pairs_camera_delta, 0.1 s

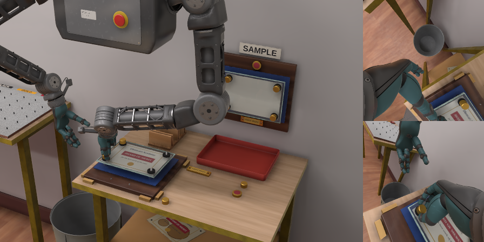R -269 119 1779, -1 88 47, -9 -47 88, 18, tips 11 29 123, 27 63 125, 6 62 124, -10 43 55. L -373 49 1864, 78 62 -8, 47 -66 -59, 96, tips 15 12 123, 24 -106 124, 6 -106 125, -10 -41 66. Base. Camera 1025, 1 -88 -47

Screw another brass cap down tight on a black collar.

R: position x=-1 y=+0 z=+0 rotation rx=+0.1 ry=-4.4 rz=-2.4 grip=+13 thumb thumb_x=+3 thumb_y=-6 thumb_z=+0 index index_x=-1 index_y=+7 index_z=+0 middle middle_x=+1 middle_y=+9 middle_z=+1 ring ring_x=+0 ring_y=-1 ring_z=+5 | L: position x=+0 y=+0 z=+0 thumb thumb_x=+0 thumb_y=+0 thumb_z=+0 index index_x=+0 index_y=+0 index_z=+1 middle middle_x=+0 middle_y=+0 middle_z=+0 ring ring_x=+0 ring_y=+0 ring_z=+0 | base forward=+0 left=+0 turn_left=+0.0
